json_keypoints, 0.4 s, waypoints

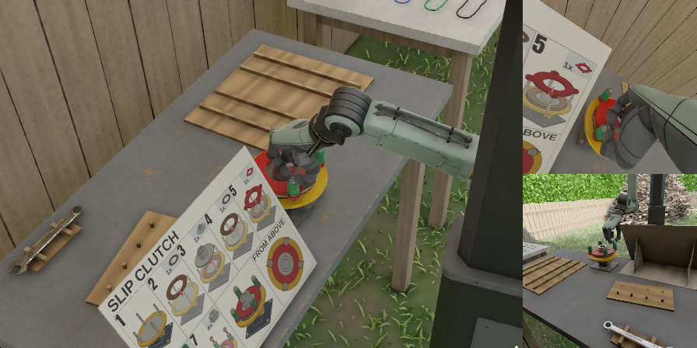R 101 463 142, -1 1 -100, 47 88 0, 3, tips 22 39 128, 27 69 131, 8 52 81, -13 49 72. Base. Camera -866 82 1149, 66 31 -69, 37 -93 -6
{"arm": {"points": [102.1, 462.1, 262.3, 95.7, 453.0, 142.3, 106.3, 473.1, 142.4], "thumb": [21.7, 39.0, 128.3], "index": [26.8, 69.2, 130.6], "middle": [8.1, 52.5, 80.9], "ring": [-13.3, 48.8, 72.3]}, "base": [0.0, 0.0, 0.000]}

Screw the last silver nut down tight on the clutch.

{"arm": {"points": [99.5, 461.4, 261.3, 90.8, 456.0, 141.4, 107.8, 466.6, 141.3], "thumb": [24.1, 51.9, 122.7], "index": [27.4, 56.3, 123.6], "middle": [8.2, 53.5, 76.5], "ring": [-13.3, 50.5, 68.3]}}
